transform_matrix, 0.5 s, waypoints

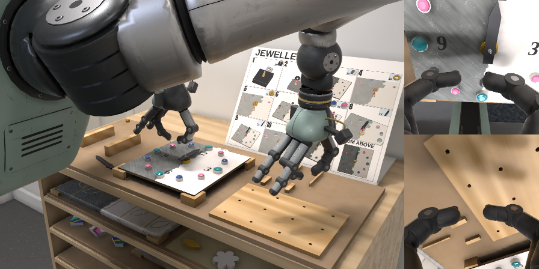R 489 -311 92, 0 1 -100, -90 43 0, 23, tips 0 -21 129, 23 98 134, 0 19 131, -23 103 129. L 484 24 90, -1 0 -100, -2 -100 0, 21, tips 0 21 129, 23 -103 129, 0 -18 130, -23 -103 129. Base. Camera -210 -577 465, 75 56 -36, 59 -80 -1
right matrix: -0.434 -0.901 0.004 0.489 -0.901 0.434 0.010 -0.311 -0.010 0.001 -1.000 0.092; gripper: 0.023; thumb: 0.000 -0.021 0.129; index: 0.023 0.098 0.134; middle: 0.000 0.019 0.131; ring: -0.023 0.103 0.129
left matrix: 1.000 -0.017 -0.007 0.484 -0.017 -1.000 -0.003 0.024 -0.007 0.003 -1.000 0.090; gripper: 0.021; thumb: 0.000 0.021 0.129; index: 0.023 -0.103 0.129; middle: 0.000 -0.018 0.130; ring: -0.023 -0.103 0.129
base: 0.000 0.000 0.000

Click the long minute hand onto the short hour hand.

right matrix: -0.434 -0.901 0.004 0.490 -0.901 0.434 0.008 -0.310 -0.009 0.000 -1.000 0.092; thumb: 0.000 -0.022 0.130; index: 0.023 0.102 0.130; middle: 0.000 0.020 0.131; ring: -0.023 0.102 0.129
left matrix: 0.747 0.664 -0.007 0.439 0.664 -0.747 -0.001 0.111 -0.006 -0.004 -1.000 0.065; middle: 0.000 -0.019 0.130; ring: -0.023 -0.103 0.128
